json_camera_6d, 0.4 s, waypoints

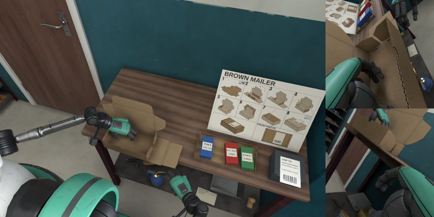R 30 340 1049, -32 16 94, -38 -93 3, 45, tips 15 17 124, 24 77 126, 6 77 125, -10 40 66, -21 39 60. L -177 136 1082, 4 46 89, -100 -2 6, 54, tips 16 -8 125, 24 -77 126, 7 -76 126, -10 -40 66, -21 -39 59. Base. Camera 1737, -1 -61 -79
{"right": {"position": [0.030, 0.340, 1.049], "rotation": [-0.871, 0.341, -0.353, -0.375, -0.926, 0.031], "gripper": 0.045, "thumb": [0.015, 0.017, 0.124], "index": [0.024, 0.077, 0.126], "middle": [0.006, 0.077, 0.125], "ring": [-0.010, 0.040, 0.066], "little": [-0.021, 0.039, 0.060]}, "left": {"position": [-0.177, 0.136, 1.082], "rotation": [-0.048, 0.886, -0.461, -0.998, -0.024, 0.057], "gripper": 0.054, "thumb": [0.016, -0.008, 0.125], "index": [0.024, -0.077, 0.126], "middle": [0.007, -0.076, 0.126], "ring": [-0.010, -0.040, 0.066], "little": [-0.021, -0.039, 0.059]}, "base": [0.000, 0.000, 0.000]}

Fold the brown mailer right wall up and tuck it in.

{"right": {"position": [0.035, 0.289, 1.012], "rotation": [-0.873, 0.342, -0.349, -0.377, -0.925, 0.038], "gripper": 0.046, "thumb": [0.015, 0.018, 0.124], "index": [0.024, 0.078, 0.126], "middle": [0.006, 0.077, 0.125], "ring": [-0.010, 0.040, 0.066], "little": [-0.021, 0.039, 0.060]}, "left": {"position": [-0.181, 0.145, 1.095], "rotation": [-0.052, 0.884, -0.466, -0.998, -0.030, 0.054], "gripper": 0.038, "thumb": [0.017, -0.018, 0.125], "index": [0.024, -0.079, 0.126], "middle": [0.007, -0.076, 0.126], "ring": [-0.010, -0.040, 0.066], "little": [-0.021, -0.039, 0.059]}, "base": [0.000, 0.000, 0.000]}
